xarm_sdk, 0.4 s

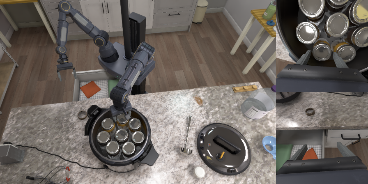R 470 -212 98, 44 50 -74, 74 -67 -1, 104. L 532 402 252, 2 0 -100, 86 -52 1, 77. Base. Camera 843 748 1168, -46 -34 -82, -59 81 -1
right.set_servo_cartesian([470.2, -212.1, 97.8, -179.6, -42.1, 47.8])
right.set_gripper_position(801)
left.set_servo_cartesian([531.6, 402.0, 252.4, 179.2, -0.6, 58.8])
left.set_gripper_position(597)
base.move(0.0, 0.0, 0.0)

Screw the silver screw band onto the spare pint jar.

right.set_servo_cartesian([470.4, -212.1, 97.8, -179.7, -42.1, 47.9])
left.set_servo_cartesian([502.1, 389.0, 316.3, 175.4, -4.1, 58.9])
left.set_gripper_position(775)
